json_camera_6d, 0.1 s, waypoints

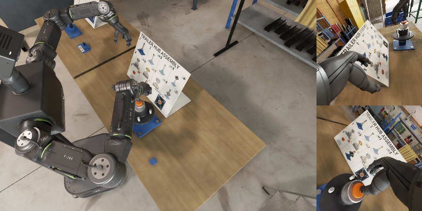R -76 -45 892, 3 54 84, 48 -75 46, 44, tips 13 12 105, 20 68 105, 6 68 105, -8 34 56, -18 33 50. L -209 -357 1082, -8 78 62, -95 -25 20, 62, tips 12 -2 104, 20 -77 106, 6 -77 106, -8 -34 55, -18 -33 50. Base. Camera 936, -3 -54 -84
{"right": {"position": [-0.076, -0.045, 0.892], "rotation": [-0.877, -0.389, 0.282, 0.480, -0.748, 0.459], "gripper": 0.044, "thumb": [0.013, 0.012, 0.105], "index": [0.020, 0.068, 0.105], "middle": [0.006, 0.068, 0.105], "ring": [-0.008, 0.034, 0.056], "little": [-0.018, 0.033, 0.050]}, "left": {"position": [-0.209, -0.357, 1.082], "rotation": [-0.308, 0.574, -0.759, -0.948, -0.249, 0.196], "gripper": 0.062, "thumb": [0.012, -0.002, 0.104], "index": [0.020, -0.077, 0.106], "middle": [0.006, -0.077, 0.106], "ring": [-0.008, -0.034, 0.055], "little": [-0.018, -0.033, 0.050]}, "base": [0.000, 0.000, 0.000]}

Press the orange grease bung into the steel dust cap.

{"right": {"position": [-0.075, -0.040, 0.900], "rotation": [-0.871, -0.401, 0.283, 0.490, -0.743, 0.455], "gripper": 0.043, "thumb": [0.013, 0.012, 0.105], "index": [0.019, 0.069, 0.105], "middle": [0.006, 0.068, 0.105], "ring": [-0.008, 0.034, 0.055], "little": [-0.018, 0.032, 0.049]}, "left": {"position": [-0.210, -0.357, 1.082], "rotation": [-0.316, 0.574, -0.755, -0.946, -0.254, 0.203], "gripper": 0.063, "thumb": [0.012, -0.002, 0.104], "index": [0.020, -0.077, 0.106], "middle": [0.006, -0.077, 0.106], "ring": [-0.008, -0.034, 0.056], "little": [-0.017, -0.033, 0.050]}, "base": [0.000, 0.001, 0.000]}
